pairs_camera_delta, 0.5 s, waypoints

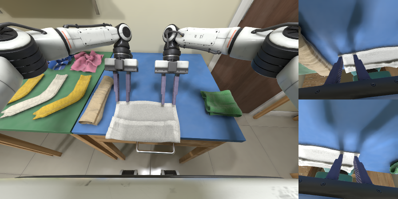R 83 9 442, -3 98 20, 100 4 -3, 35. L -118 -3 451, -4 98 20, 100 4 -3, 34. Base. Head 0 52. Camera 1180, 0 -62 -78

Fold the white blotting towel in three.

R: position x=+0 y=+9 z=+8 rotation rx=+0.1 ry=+0.0 rz=+0.0 | L: position x=+0 y=+4 z=+6 rotation rx=+0.1 ry=-0.1 rz=+0.0 | base forward=+0 left=+0 turn_left=+0.0 | head pan=+0.1 tilt=+0.0
